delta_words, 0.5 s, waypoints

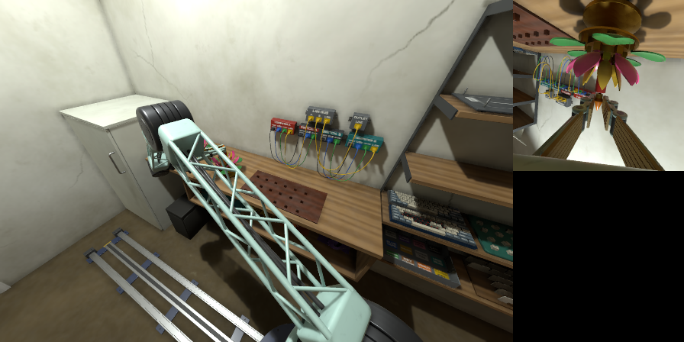R -209 499 886, 85 -1 52, -52 2 85, 19. Base. Head -20 37. Camera 682, 0 60 80, 100 0 0

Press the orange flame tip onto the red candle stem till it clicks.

R down 10 tipaway 0 close 9 B500500500
